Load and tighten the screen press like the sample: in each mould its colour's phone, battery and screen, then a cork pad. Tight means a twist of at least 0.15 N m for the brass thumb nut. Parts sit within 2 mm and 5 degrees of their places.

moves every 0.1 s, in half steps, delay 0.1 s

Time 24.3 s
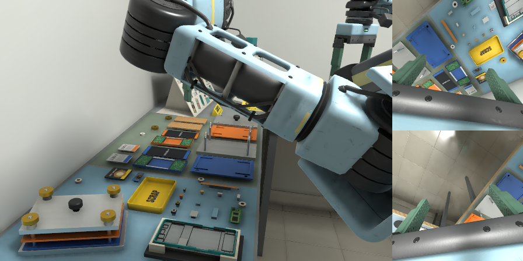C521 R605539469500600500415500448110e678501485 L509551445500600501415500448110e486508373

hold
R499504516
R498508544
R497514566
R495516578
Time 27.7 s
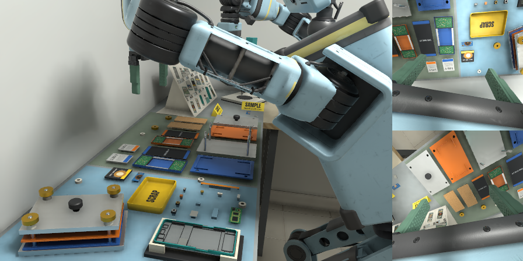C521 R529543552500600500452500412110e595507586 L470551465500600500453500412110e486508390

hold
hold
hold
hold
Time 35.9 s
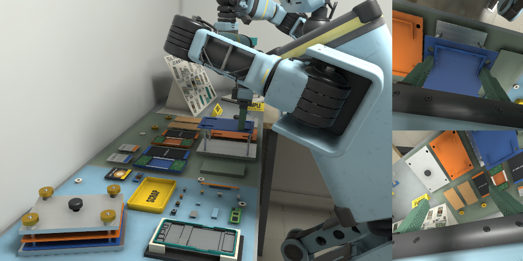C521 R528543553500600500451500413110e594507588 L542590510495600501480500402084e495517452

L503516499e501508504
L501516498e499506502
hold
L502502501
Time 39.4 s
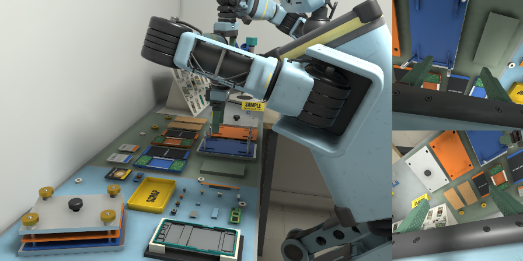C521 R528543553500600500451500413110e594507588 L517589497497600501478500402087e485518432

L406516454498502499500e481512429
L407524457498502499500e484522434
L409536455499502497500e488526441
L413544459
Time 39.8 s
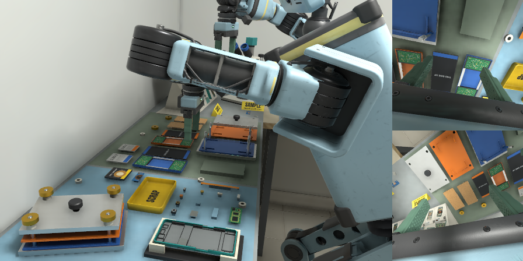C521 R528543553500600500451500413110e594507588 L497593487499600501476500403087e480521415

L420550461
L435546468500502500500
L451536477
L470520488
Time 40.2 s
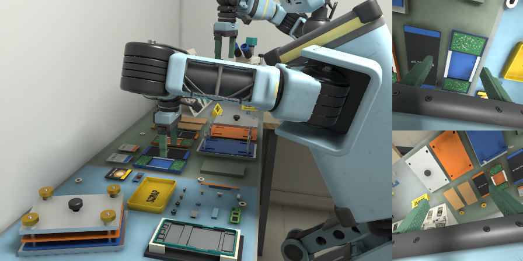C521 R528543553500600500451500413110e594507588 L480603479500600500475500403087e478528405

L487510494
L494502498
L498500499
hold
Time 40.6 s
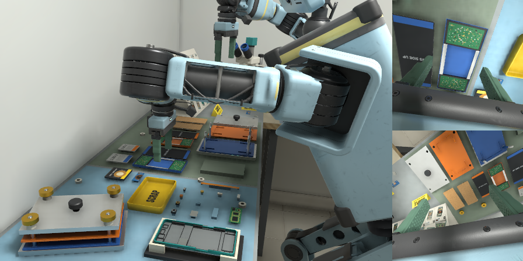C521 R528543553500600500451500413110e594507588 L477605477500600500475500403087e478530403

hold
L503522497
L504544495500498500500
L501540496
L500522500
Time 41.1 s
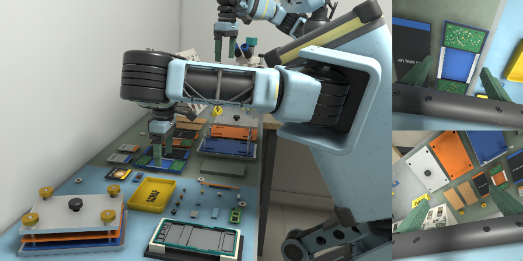C521 R528543553500600500451500413110e594507588 L478610477500600500476500403087e478532403

L500510500
hold
L500500500
L500500500500500500480
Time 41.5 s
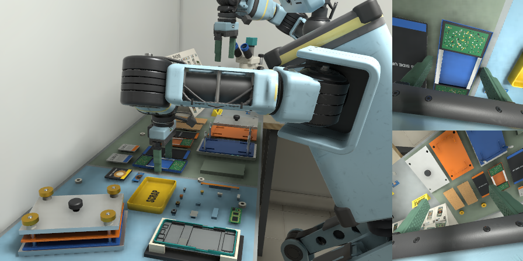C521 R528543553500600500451500413110e594507588 L478613477500600500476500403087e477534404

hold
hold
hold
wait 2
L507466504e502474501
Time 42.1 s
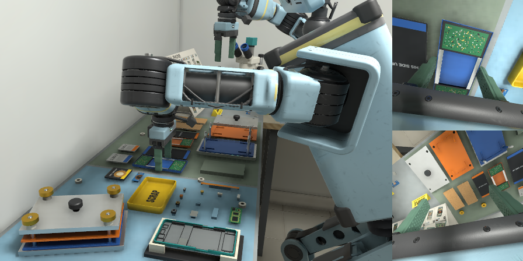C521 R528543553500600500451500413110e594507588 L478613477500600500476500403073e477534404

L516434509
L539428523
L564438536498498499500
L576442544
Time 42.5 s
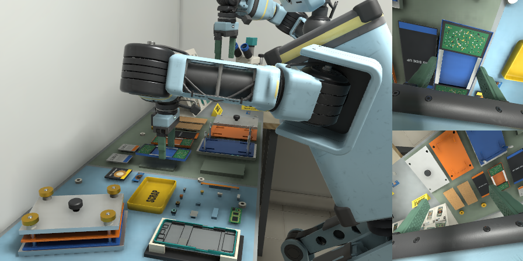C521 R528543553500600500451500413110e594507588 L482602479500600501476501403073e478528405

L579446547
L576456544e512470554
L572466543501498498500e515472557
L579480547
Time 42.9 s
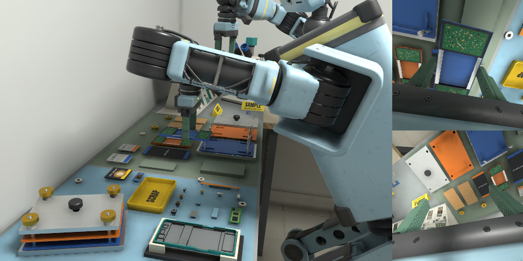C521 R528543553500600500451500413110e594507588 L499590489499600500477500403073e480521417

L589492550
L594500552500498500500
L592502553
L588506552e536498581
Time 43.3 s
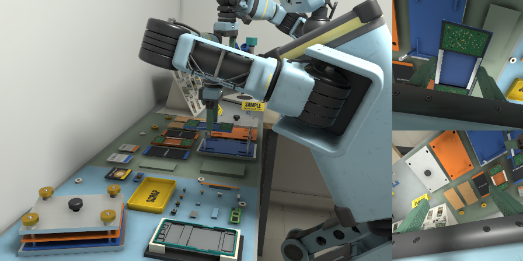C521 R528543553500600500451500413110e594507588 L518588500500600500479500402073e485518433

L579512547e537502573
L555536533e528514556
L530558518
L513564506
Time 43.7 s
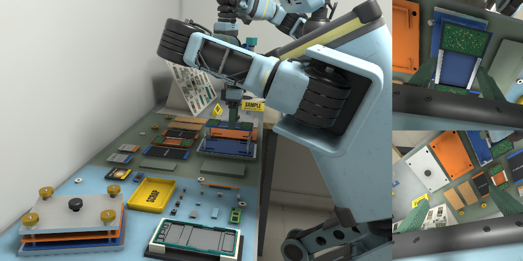C521 R528543553500600500451500413110e594507588 L535594510500600500479500402073e493521450

L502556501
L500536500500498500500
L500518500
L500506500500500500500
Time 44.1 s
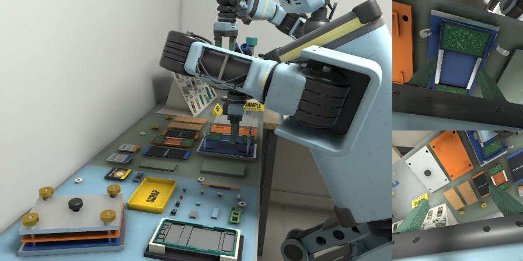C521 R528543553500600500451500413110e594507588 L536604511500600500479500402073e493526452

hold
hold
L489508501502500501500
L478518503
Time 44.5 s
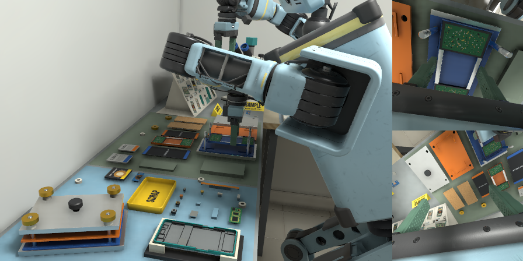C521 R528543553500600500451500413110e594507588 L536605511500600500479500402073e492527452

L484522503
L493518502
L500514500
L500510500
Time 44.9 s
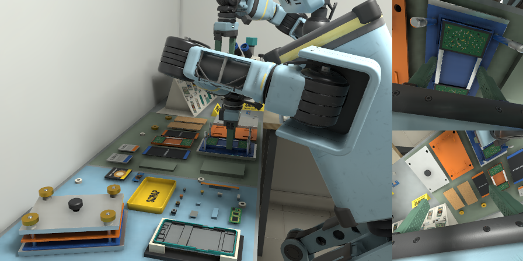C521 R528543553500600500451500413110e594507588 L533609511500600501479501402073e492529451

L500506500
L500502500
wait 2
L500502500500500500510
L500502500500500500508
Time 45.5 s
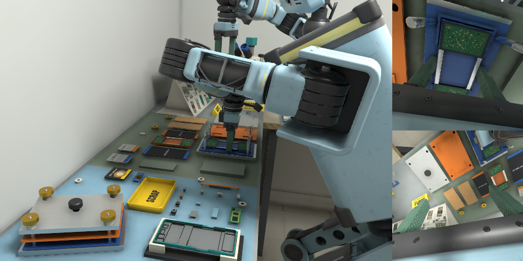C521 R528543553500600500451500413110e594507588 L533610511500600501480501402073e492530452

hold
hold
hold
hold
L492468498
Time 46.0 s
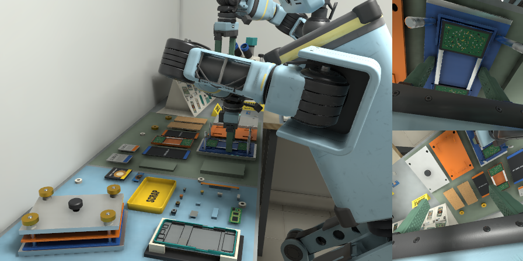C521 R528543553500600500451500413110e594507588 L533610511500600501480501402081e492530452

L480436496500500500488
L459426489e485452461
L439432482
L423444479
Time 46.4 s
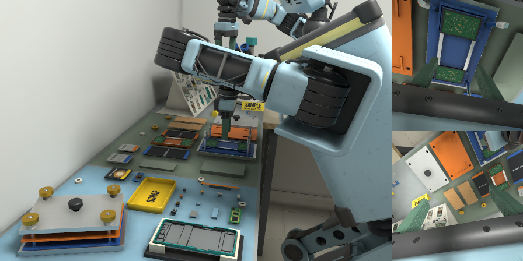C521 R528543553500600500451500413110e594507588 L525596509500600501480501402069e489521444

L411462475
L406486473
L404506473
L402518472
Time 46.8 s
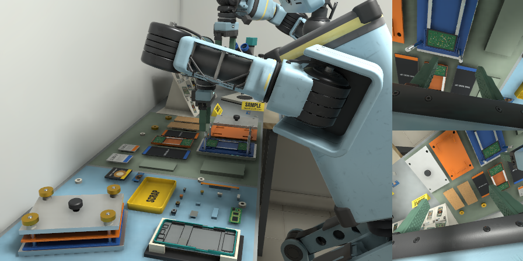C521 R528543553500600500451500413110e594507588 L504591503500600501479501402069e483521431

L401522474
L401522474e487516462
L404522473499498502500e490514467
L404520473e492516472
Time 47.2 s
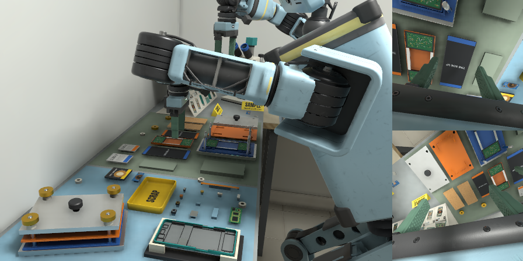C521 R528543553500600500451500413110e594507588 L485596498500600500480500402069e480525424

L403522474e494518475
L403522474e494522485
L404522473e496522488
L404520473e497518495
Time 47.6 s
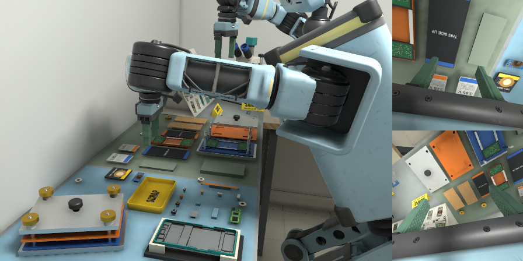C521 R528543553500600500451500413110e594507588 L464600492500600500480500402069e479529419

L408520474500498500500
L422516481
L444514486
L469506492
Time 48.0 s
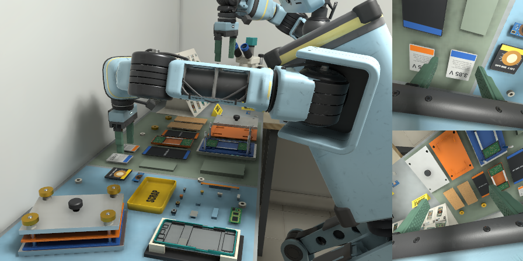C521 R528543553500600500451500413110e594507588 L445604486501600500481500402069e479534419

L487502496
hold
hold
hold
L499524497
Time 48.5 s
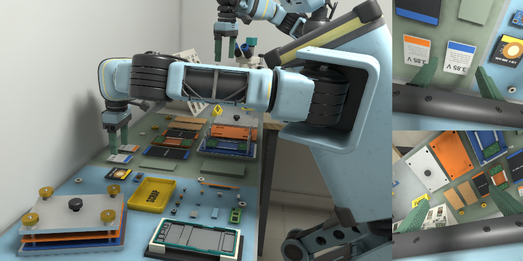C521 R528543553500600500451500413110e594507588 L442605485500600500481500402069e479535420

L499544496
L499540496
L500522500
L500510500
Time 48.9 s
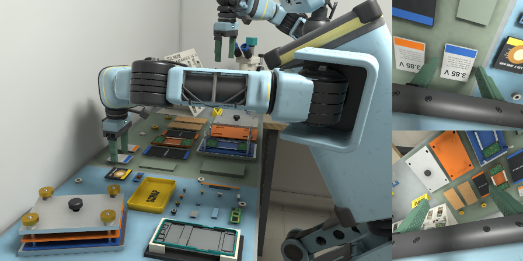C521 R528543553500600500451500413110e594507588 L442612485500600500481500402069e479539420

hold
hold
L500500500500500500481
hold
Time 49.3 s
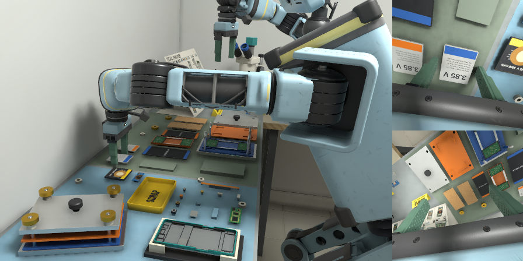C521 R528543553500600500451500413110e594507588 L442613485500600500481500402069e479539420

hold
hold
hold
hold
L508470502
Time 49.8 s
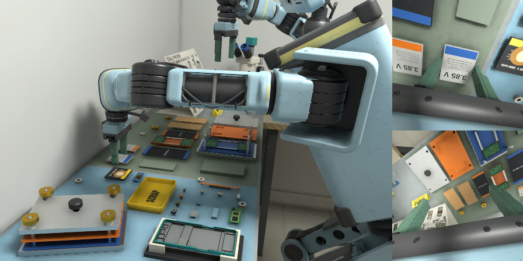C521 R528543553500600500451500413110e594507588 L442613485500600500481500402055e479539420

L519442506
L544440512
L572458519
L589466525
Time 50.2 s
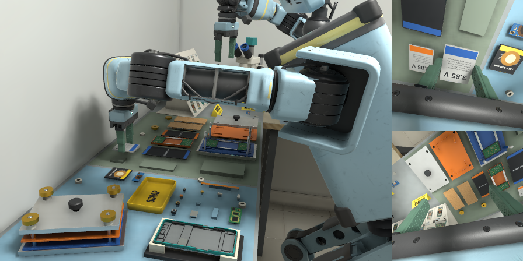C521 R528543553500600500451500413110e594507588 L449603487500600500481500402055e478534418

L598468528e504466501
L600470529
L600470529
L600472529
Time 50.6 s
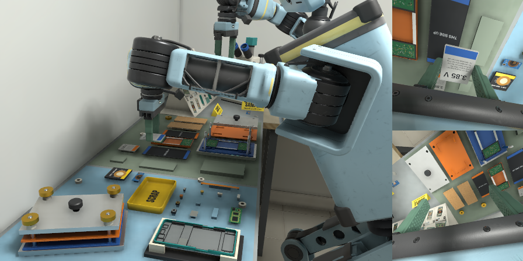C521 R528543553500600500451500413110e594507588 L470596493500600500481500402055e479527418

L602472529500502500500
L602476529
L602480529e515476543
L602484529e518478548
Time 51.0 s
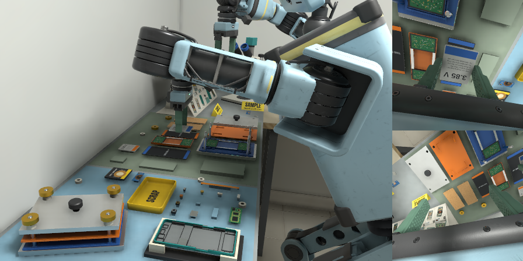C521 R528543553500600500451500413110e594507588 L493590500499600500480500402055e481522424

L603490527499500497500e519486551
L604494530e524486556
L604498530
L598502528500502500500
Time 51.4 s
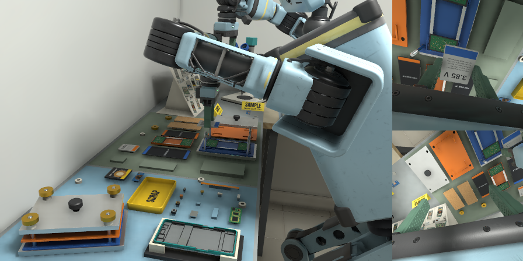C521 R528543553500600500451500413110e594507588 L516588506500600500480500402055e486518436

L589514525
L561536518
L535558509
L514564502
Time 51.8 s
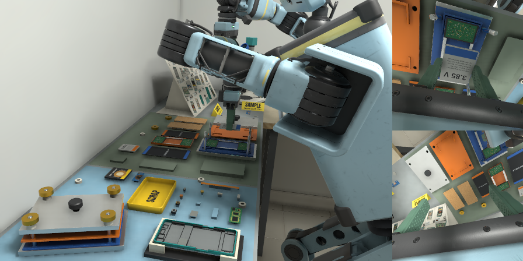C521 R528543553500600500451500413110e594507588 L532594511500600499480499402055e492519448

L504556501
L500536500
L500516500
L500506500
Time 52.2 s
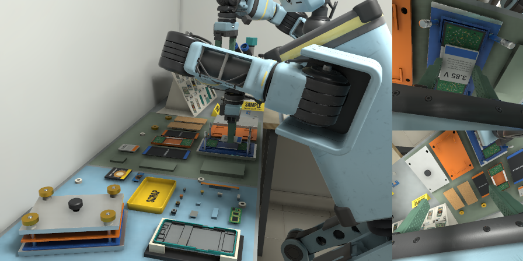C521 R528543553500600500451500413110e594507588 L533604511500600500480500402055e492526451

hold
hold
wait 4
L487508502e499496497
L478516503e496504494
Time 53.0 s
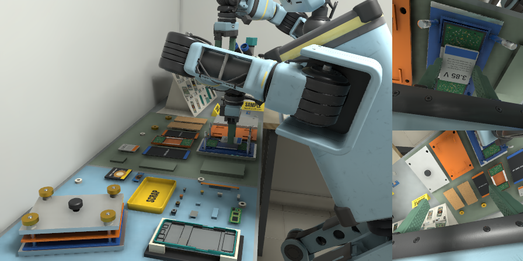C521 R528543553500600500451500413110e594507588 L533605511500600500480500402055e492526451

L484518503
L496516501
L500510500
hold
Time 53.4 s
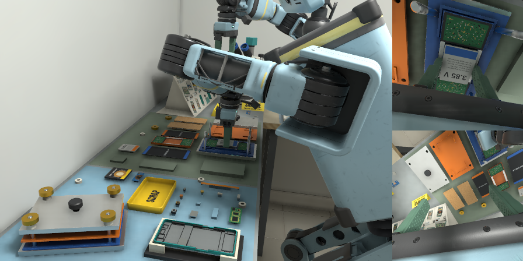C521 R528543553500600500451500413110e594507588 L530608512500600500480500402055e492528451

hold
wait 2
L501498503
hold
hold
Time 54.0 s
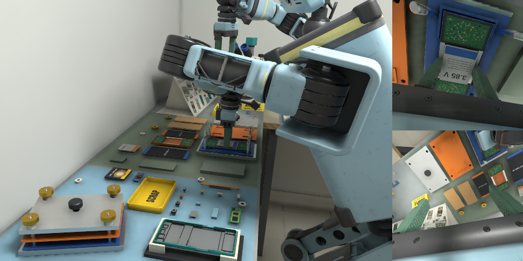C521 R528543553500600500451500413110e594507588 L530609512500600500480500402055e492528451

hold
L500500500501500498510
L500500500501500498506
hold
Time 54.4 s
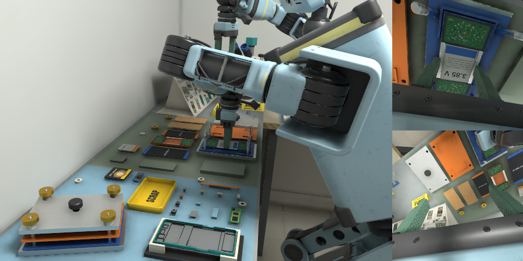C521 R528543553500600500451500413110e594507588 L530609512501600500480500402065e492528451

hold
hold
hold
L492468498
L481434494500500500524
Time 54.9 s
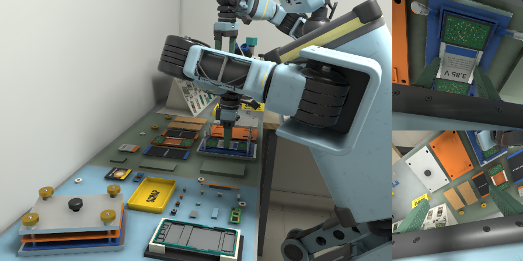C521 R528543553500600500451500413110e594507588 L530608512501600500480500402061e492528451

L461422489
L444430486
L435446485
L435468485e486478460
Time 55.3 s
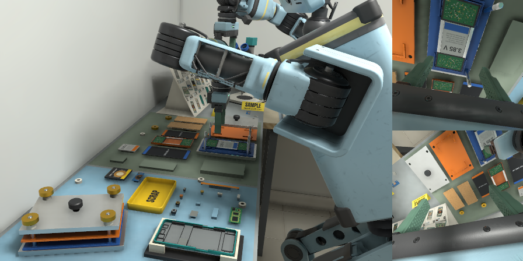C521 R528543553500600500451500413110e594507588 L521592509501600500480500402085e489521443

L428498483e482498458
L418524479e480516460
L413542476499500502500e479528462
L411546477
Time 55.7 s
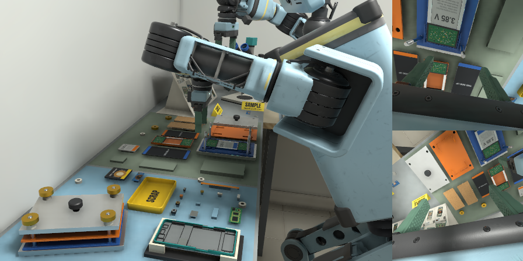C521 R528543553500600500451500413110e594507588 L504593505501600500480500402085e485520434

L411548477
L416544479
L437532486
L459522491
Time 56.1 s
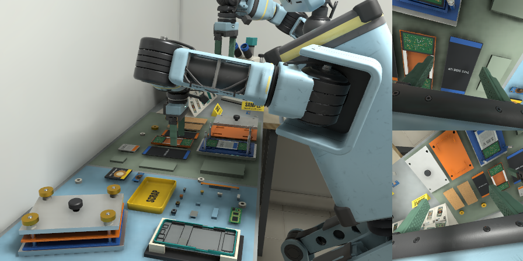C521 R528543553500600500451500413110e594507588 L485603500500600500480500402085e481528427

L480514496
L494508498
hold
hold
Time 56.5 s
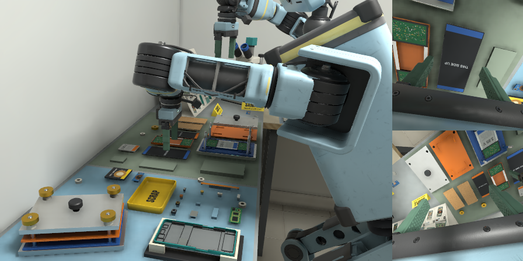C521 R528543553500600500451500413110e594507588 L482605499500600500479500402085e480530425

hold
L500522500502500501500
L501544498
L501542498
L500524500
